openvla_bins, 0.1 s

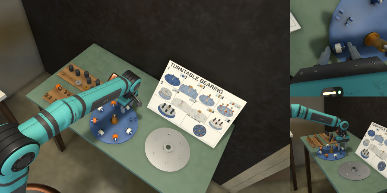R -100 58 1207, -13 58 81, -60 60 -53, 55. Camera 1847, 14 -58 -81

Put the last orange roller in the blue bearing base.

129 125 124 128 128 128 127
